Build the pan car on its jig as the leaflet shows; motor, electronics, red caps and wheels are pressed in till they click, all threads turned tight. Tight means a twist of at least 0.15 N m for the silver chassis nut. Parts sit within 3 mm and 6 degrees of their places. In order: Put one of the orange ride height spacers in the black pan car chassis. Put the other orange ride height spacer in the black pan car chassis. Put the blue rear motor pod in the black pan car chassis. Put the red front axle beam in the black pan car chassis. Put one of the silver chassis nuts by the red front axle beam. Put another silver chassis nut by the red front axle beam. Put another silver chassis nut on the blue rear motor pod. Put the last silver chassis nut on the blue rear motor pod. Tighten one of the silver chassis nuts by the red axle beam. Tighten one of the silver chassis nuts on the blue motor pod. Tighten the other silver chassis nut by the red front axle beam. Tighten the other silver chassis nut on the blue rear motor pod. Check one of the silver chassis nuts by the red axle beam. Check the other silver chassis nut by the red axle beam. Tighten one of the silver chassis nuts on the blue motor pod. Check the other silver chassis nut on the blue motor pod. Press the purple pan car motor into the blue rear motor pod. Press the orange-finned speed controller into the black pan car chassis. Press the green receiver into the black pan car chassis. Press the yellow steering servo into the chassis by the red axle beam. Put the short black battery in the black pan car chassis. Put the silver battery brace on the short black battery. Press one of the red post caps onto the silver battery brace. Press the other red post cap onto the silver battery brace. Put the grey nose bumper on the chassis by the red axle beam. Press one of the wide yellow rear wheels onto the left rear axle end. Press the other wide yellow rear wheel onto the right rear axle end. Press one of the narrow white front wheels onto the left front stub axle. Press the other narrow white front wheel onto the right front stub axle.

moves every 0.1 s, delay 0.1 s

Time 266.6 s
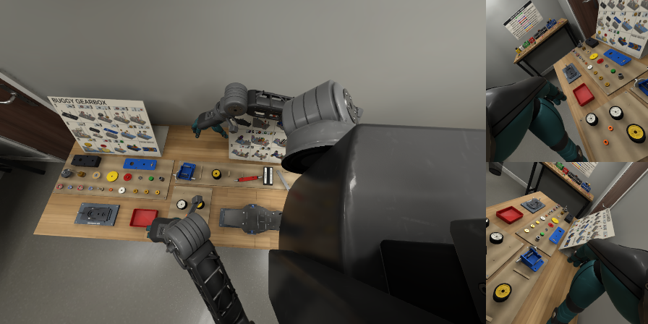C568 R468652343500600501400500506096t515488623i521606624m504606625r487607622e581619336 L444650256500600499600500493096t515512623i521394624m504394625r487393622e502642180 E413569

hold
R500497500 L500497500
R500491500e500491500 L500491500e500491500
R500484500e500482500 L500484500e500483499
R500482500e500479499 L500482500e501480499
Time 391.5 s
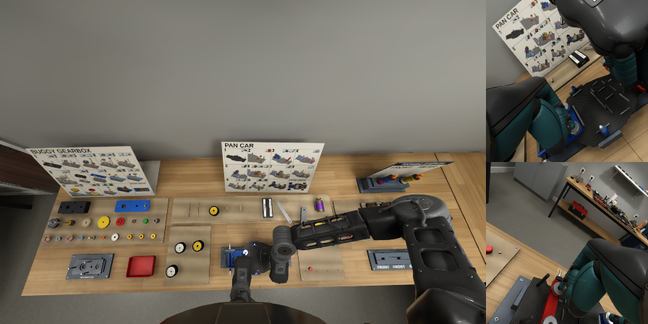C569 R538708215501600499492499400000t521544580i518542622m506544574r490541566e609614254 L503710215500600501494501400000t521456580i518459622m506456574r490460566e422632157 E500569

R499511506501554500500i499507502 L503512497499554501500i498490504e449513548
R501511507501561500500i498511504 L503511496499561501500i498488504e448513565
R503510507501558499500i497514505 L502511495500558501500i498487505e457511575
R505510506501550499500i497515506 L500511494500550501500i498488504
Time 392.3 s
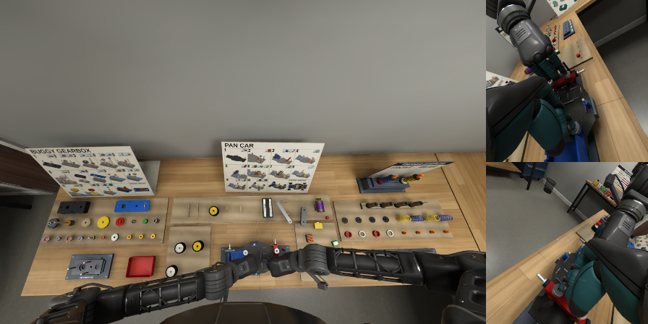C569 R538708216502600499402501480000t521544580i519539621m506544574r490541566e632609220 L505710215500600499402500478000t520458581i519460621m506456574r490460566e395638204 E500569

R506511500501534499500i496519506e502503462 L497511497500534501500i497482506
R506511499500534499500i496521506e499504464 L496511497500534501500i497481506
R505511499500535500500e496505462 L496511498501535501500i497480506
R504511499500536500500i496523506 L495511498501536501500i496478506
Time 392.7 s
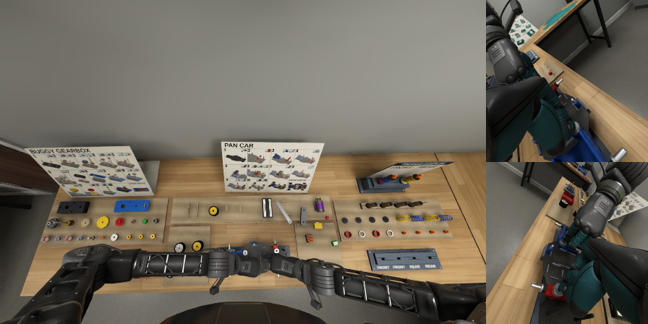C569 R537706218502600499402502522000t521543580i519540621m506544574r490541566e633607205 L504708215500600499402500521000t521457581i519460621m506456574r490460566e396634230 E500569

R503511499500538500500i496524506 L495511498500538501500i496476507
R503511499500547499500i495525506e480515449 L495511498500547501500i496477506
R503511498500557499500i495526506e471520444 L495512498501557500500i496476506e554489548
R502511498500562499500i495526506e461524442 L493512499501562500500i496475506e560492536
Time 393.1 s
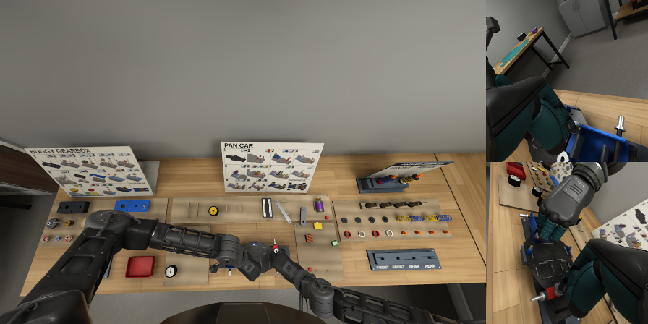C569 R539708216502600498425502567000t521543581i518541622m506544574r490541566e630611187 L505710213499600499426500567000t521457580i518459622m506456574r490460566e410630251 E500569

R502511498501562499500i495527506e452526445 L493512499500562500500i496475506e559501517
R502511498501562499500i495527506e446526452 L493512500500562500500i496474506e556506504
R501509497501557499500i495528506e445523461 L494510500500557500500i496473505e547509494
R500501496500536499500i495526505 L496502503500536500500i496476505e528505496
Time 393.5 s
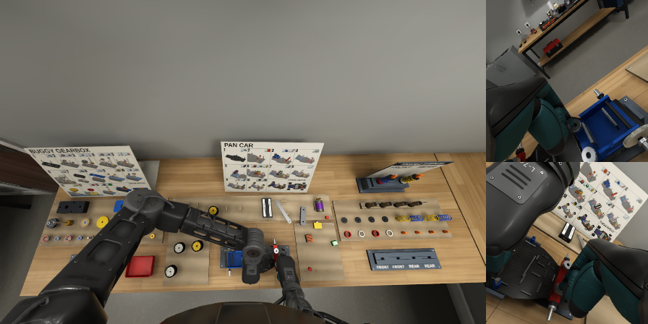C569 R539708216501600498513502599000t521543581i518543623m506544574r490541566e613619166 L504710212500600500514500599000t521456580i518455623m506456574r490460566e433628261 E500569

R499494495500514499500i495526504 L497495504i497477504
R501494499i496521503 L497494501i497479503
Ri500499500 Li500498500
Ri502490498 Li501510498
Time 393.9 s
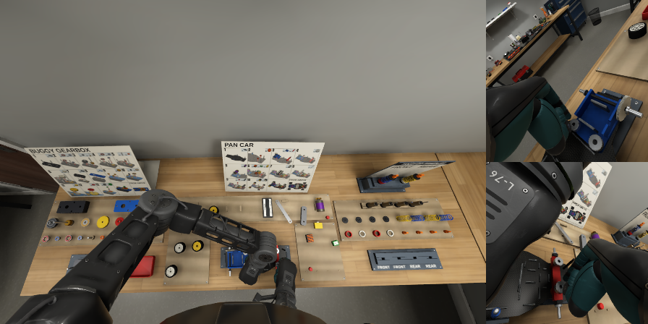C569 R537703215501600499543501590000t521544580i514565628m506544574r490541566e603620160 L502706215499600500544500590000t521456580i515435628m506456574r490460566e439627263 E500569

Ri502488498 Li502512498
R500500501500495500500i501491498 L500501500500495500500i502510498
R501501501500473500500 L501501500500474500500
R502501502501451500500i501494498 L501501501500453501500i500503499
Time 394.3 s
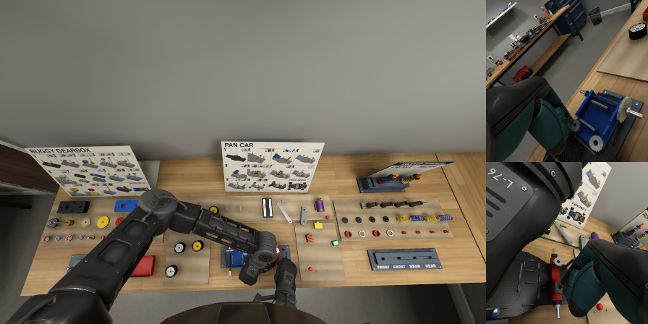C569 R538703215501600499541501591000t521544580i516554626m506544574r490541566e604619161 L502706215500600500542500591000t521456580i517449626m506456574r490460566e438627262 E500569

R502500502501441501500 L500501502500442501500
R500500501500439501500 L499501501500439500500
R499501501500439501500i500499500 L499501501500439499500
R500501501500441501500i500499500 L499501501500442499500
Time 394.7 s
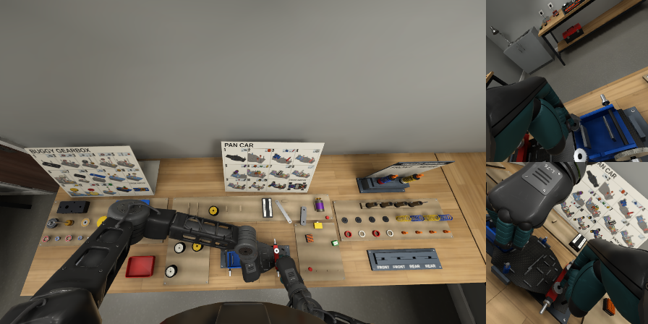C569 R539704216502600499466502594000t521544580i517548624m506544574r490541566e624611178 L502706215498600500467500594000t521456580i517453624m506456574r490460566e416630255 E500569

R500500501500451501500i500500501 L499500500500451499500
R500499501500461501500 L499500499500461500500
R499500501500466501500 L499501500501466500500
R500500501500467501500 L500501500501468500500
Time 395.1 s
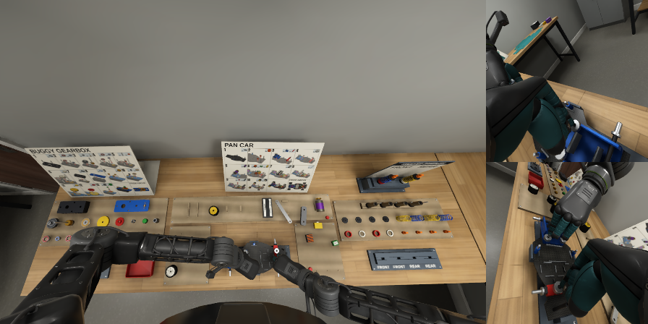C569 R539704216502600500413502549000t521544580i517547624m506544574r490541566e633604197 L502706215498600498413499549000t521456580i517453624m506456574r490460566e398632237 E500569

R500500500500468500500 L499501499501468500500
R499500501500469500500e498500534 L500500499501469500500
R499501500499469500500 L500500499501469500500
R498501499499466500500e493503537 L500501500501467500500
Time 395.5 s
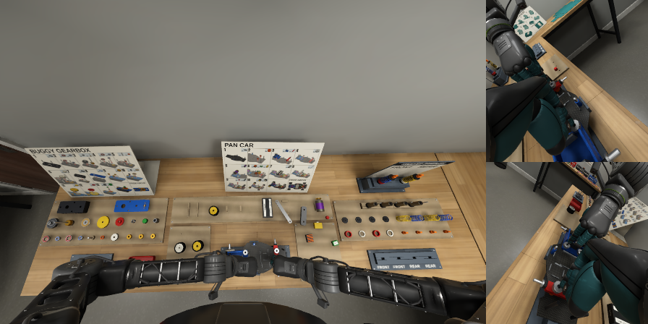C569 R540704218502600501400502506000t521544580i517547624m506544574r490541566e634603212 L502706215499600499400499505000t521456580i517453624m506456574r490460566e392634217 E500569

R498500500500462500500 L499501500500462500500
R498500499500459501500 L499500499500459500500
R499500500500454500500 L500500498501454501500e525496425
R499500500500447500500 L501500499501448501500
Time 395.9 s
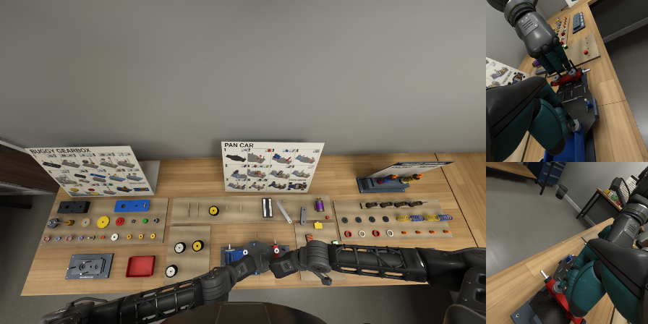C569 R539706217502600501411502455000t521544580i517547624m506544574r490541566e631607227 L503708214499600498411498454000t521456580i517453624m506456574r490460566e395636189 E500569

R499500499499442500500 L500500499501443501500e551489427
R498499499499440500500 L500501498501440501500
R498505499500452500500 L500505500501452501500
R499515497500475500500 L501514502501475501500
